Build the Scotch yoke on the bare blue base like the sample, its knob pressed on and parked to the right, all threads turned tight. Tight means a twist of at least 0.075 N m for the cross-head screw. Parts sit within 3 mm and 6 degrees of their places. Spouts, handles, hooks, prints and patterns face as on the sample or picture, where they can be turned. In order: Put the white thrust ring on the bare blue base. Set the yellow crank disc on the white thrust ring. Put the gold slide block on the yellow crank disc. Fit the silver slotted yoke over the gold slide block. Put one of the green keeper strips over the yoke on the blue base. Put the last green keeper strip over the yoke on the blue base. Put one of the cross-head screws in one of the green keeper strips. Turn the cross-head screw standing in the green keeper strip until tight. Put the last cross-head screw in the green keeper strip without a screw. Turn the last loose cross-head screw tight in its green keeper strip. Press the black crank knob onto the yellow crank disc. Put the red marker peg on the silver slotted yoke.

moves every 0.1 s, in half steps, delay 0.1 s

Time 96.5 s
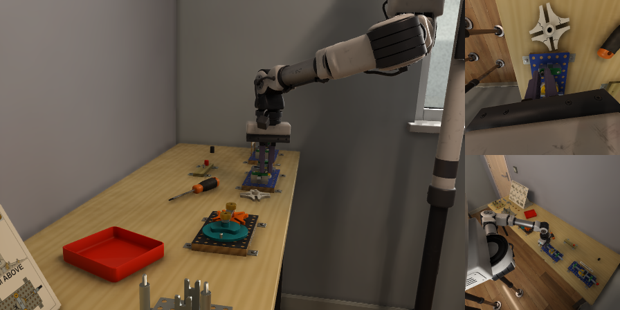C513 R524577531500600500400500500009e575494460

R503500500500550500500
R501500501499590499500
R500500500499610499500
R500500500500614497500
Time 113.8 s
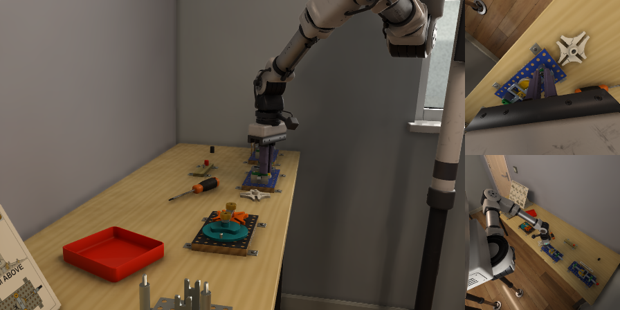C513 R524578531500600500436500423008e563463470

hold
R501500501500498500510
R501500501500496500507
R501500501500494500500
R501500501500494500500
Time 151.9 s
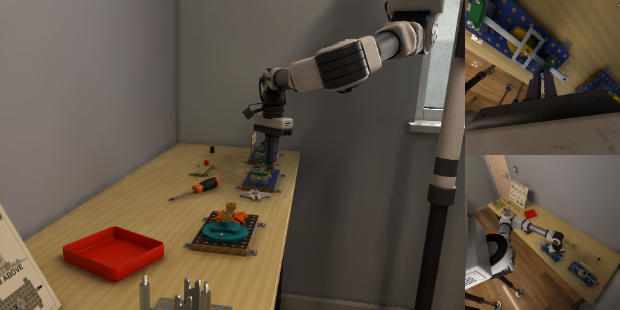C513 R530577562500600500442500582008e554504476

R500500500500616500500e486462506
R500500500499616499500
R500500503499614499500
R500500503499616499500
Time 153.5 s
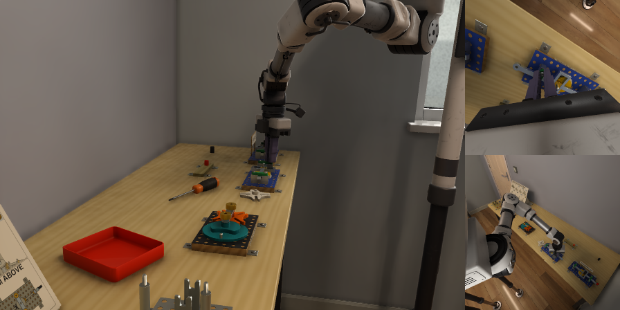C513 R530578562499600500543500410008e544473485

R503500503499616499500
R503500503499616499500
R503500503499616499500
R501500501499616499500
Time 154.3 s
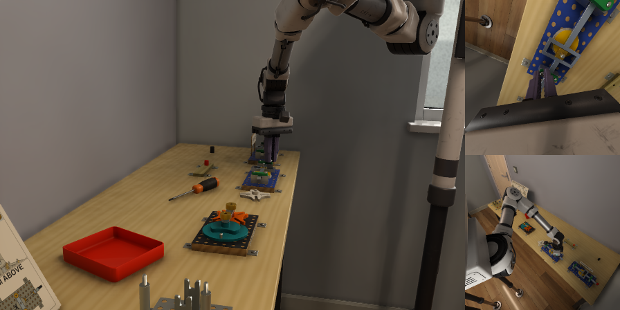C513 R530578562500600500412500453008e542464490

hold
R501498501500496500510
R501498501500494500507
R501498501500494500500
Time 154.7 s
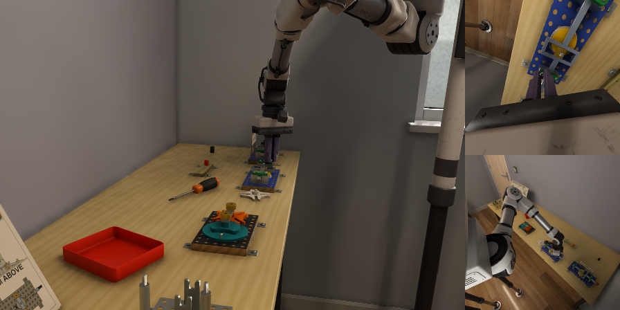C513 R530578562500600500410500456008e541463491

R501498501500494500500
R501500501500494500500
R500500500500488500500
R499500499500450500500
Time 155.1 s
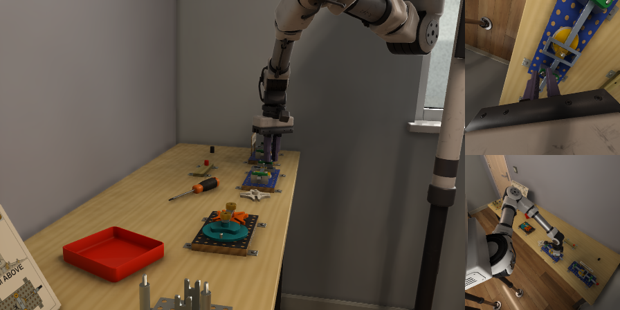C513 R530577562500600500412500453015e542463491

R499500499500410500500e505522483
R500500500500390500500
R500500500500386500500
R500500500501384501500
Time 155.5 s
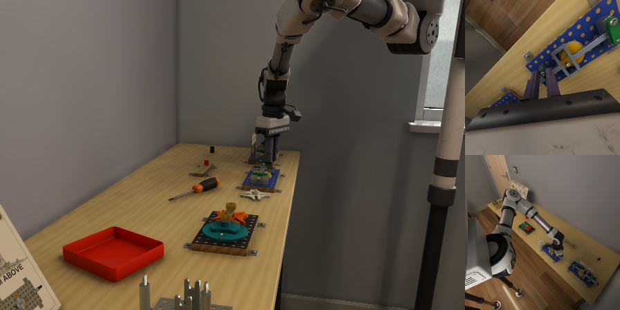C513 R530577562500600500449500414015e542467488

R500502500501384501500
R500502500500386500500
R500500500500386500500e507530484
R500500500500384500500
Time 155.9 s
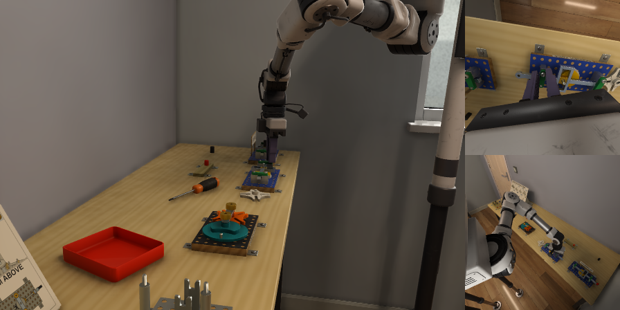C513 R530578562500600500529500404015e543472485

R501500499501384501500
R500500500500386503500
R500500500500386500500
R500500500500386500500e511536483
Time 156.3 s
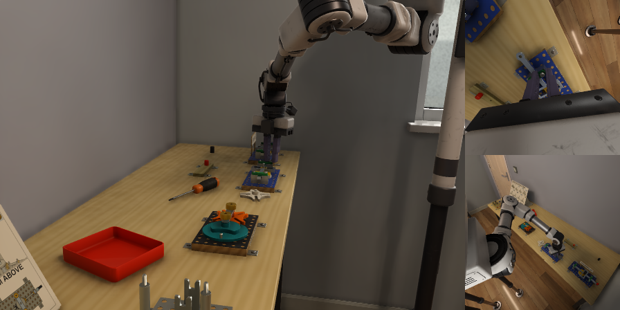C513 R530577562500600500590500456015e545478482

R500500500501384501500
R501500501501384501500
R500502500500386500500
R500500500500386500500
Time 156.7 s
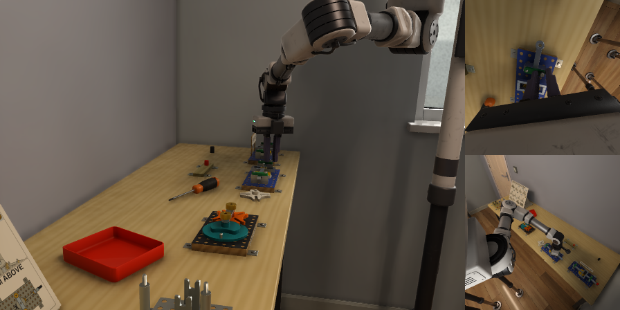C513 R530577562500600500593500537015e548485479

R500500500500386500500
R500500500499386501500e514544488
R500500500499384501500
R500502500501384501500
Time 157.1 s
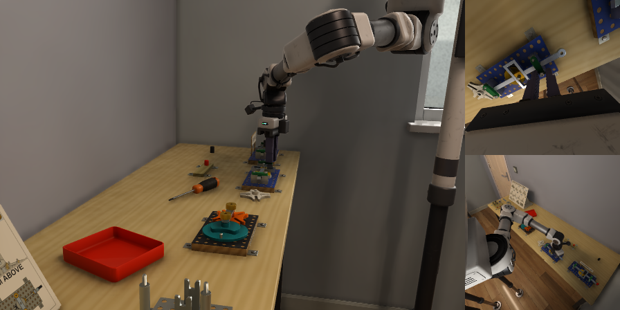C513 R530577562500600500545500589015e550493477

R500500500501386501500
R500500500500386500500
R501500501500386500500
R500500500499384501500
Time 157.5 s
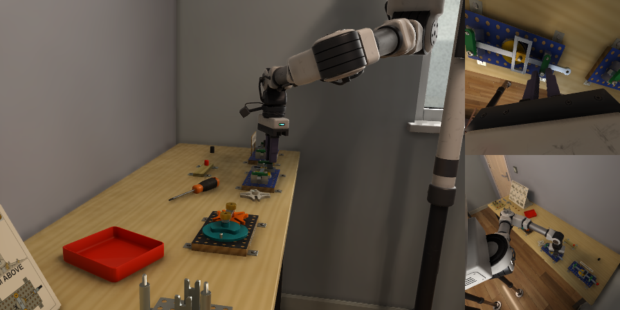C513 R530577562500600500455500589015e553502476

R501500499499392501500e520550500
R501502499500432500500
R500500500500474500500
hold
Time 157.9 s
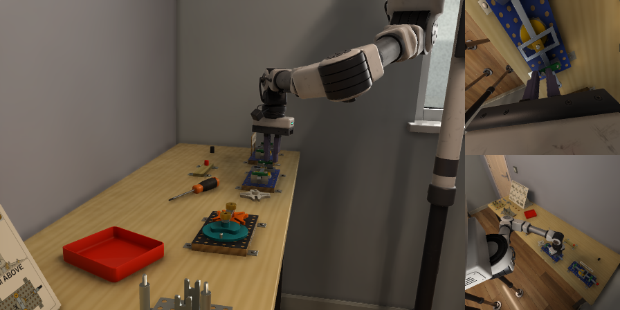C513 R530577562500600500409500542015e557511475

hold
R500502500500502500485
R500502500500504500500
R500500500500506500500
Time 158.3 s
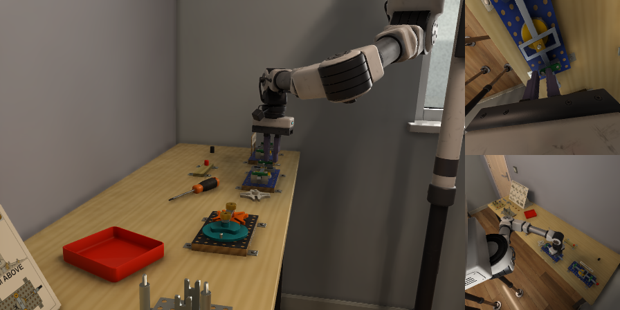C513 R530577562500600500407500538015e557511476

R500500500500506500500
hold
R500500500500512500500
R500500500499550499500
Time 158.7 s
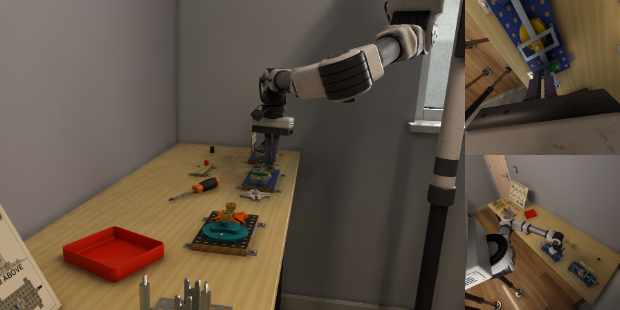C513 R530577562500600500409500541008e557510475

R500500500499590499500
R500500500499610499500
R500500500499614499500
R500500500499614499500
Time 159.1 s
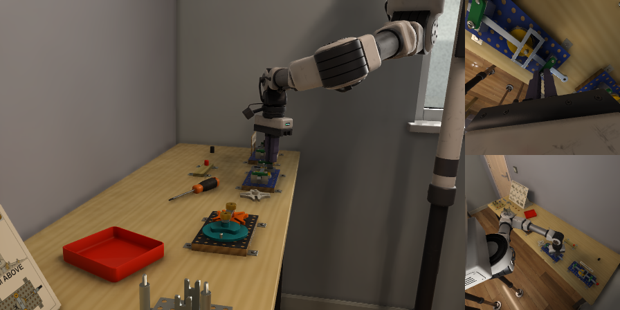C513 R530577562500600500442500582008e554503476

R500500500499616499500e483462509
R500500500499616499500
R499500501499616499500
R500500503499616499500
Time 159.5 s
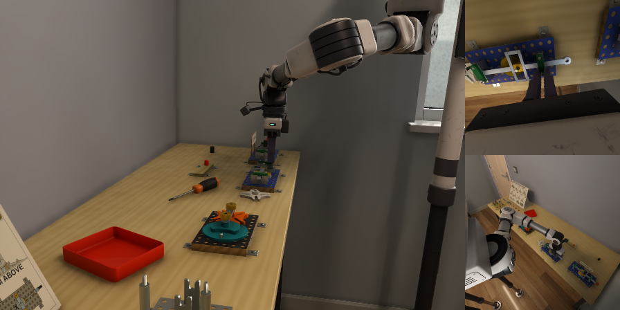C513 R530577562500600500521500598008e551494477

R500500503500616500500
R500500503500616500500
R500500503499618499500e487466510
R500500503499618499500
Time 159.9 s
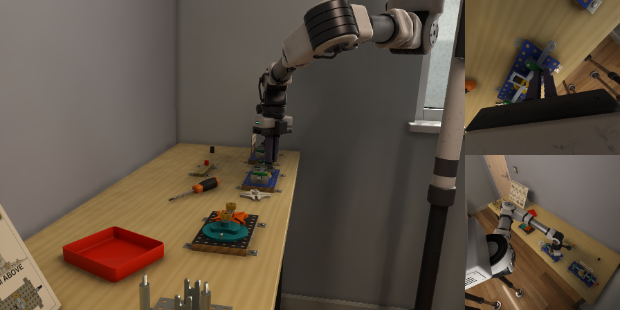C513 R530577562500600500580500560008e548486479

R500500503500616500500
R501500504500616500500
R501500504499616499500
R501500504499616499500e488472519
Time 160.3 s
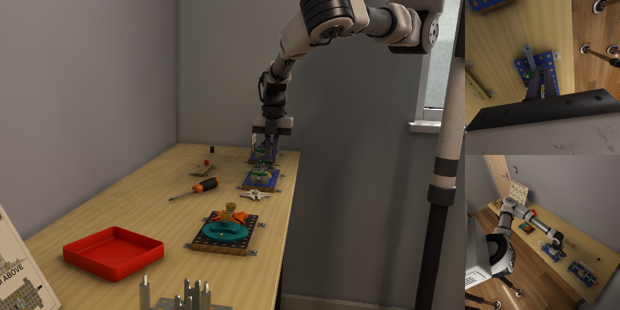C513 R530578562500600500596500471008e546479481

R501500504499616499500
R503500503499616499500
R503500503499616499500
R503500503499616499500
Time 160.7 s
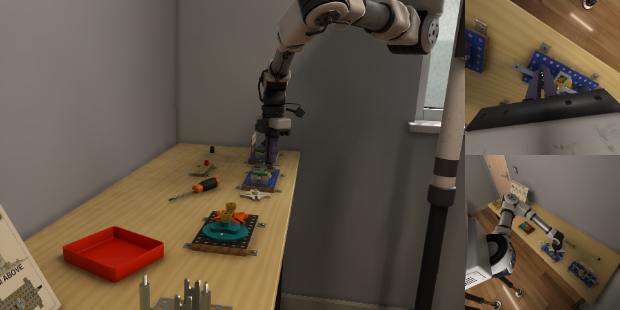C513 R530578562500600500543500410008e544472485

R503500503499616499500e493480513
R503500503499616499500
R503500503499618499500
R501500501499618499500
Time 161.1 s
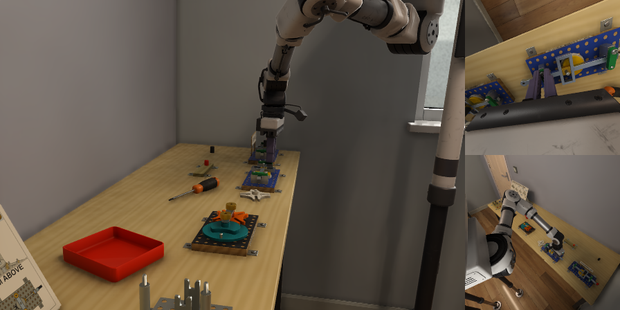C513 R530578562500600500463500407008e543468488

R501500501499608499500
R501500501499570499500
hold
hold
